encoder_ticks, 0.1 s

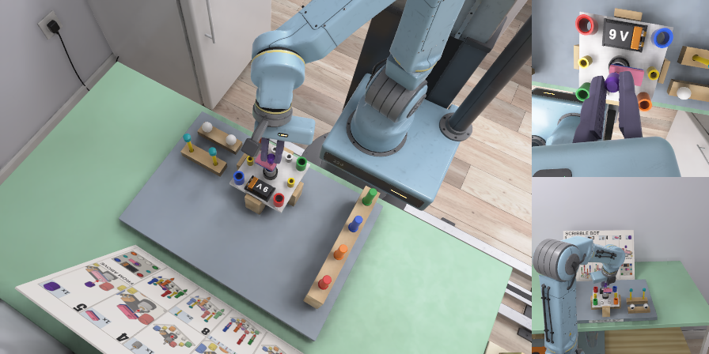R joints 12 -2 -20 122 8 56 99, 405 -149 166, 36 12 -92, 35 -94 1, 15. Torso joints 352. Camera 713 26 852, -35 -20 -91, -51 86 1
2184,2025,1824,3432,2138,2682,3180,15,352

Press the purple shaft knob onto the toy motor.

2185,2028,1822,3438,2146,2674,3174,0,352
